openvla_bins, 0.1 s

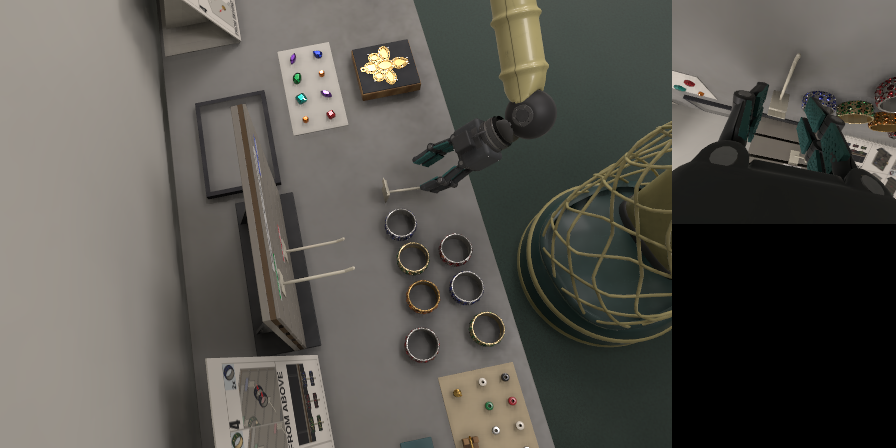R 194 -106 1076, -66 38 65, 20 92 -34, 50. Base. Camera 1063, -4 -34 -94

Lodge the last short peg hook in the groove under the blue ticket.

127 128 130 127 124 130 114 128 128 128
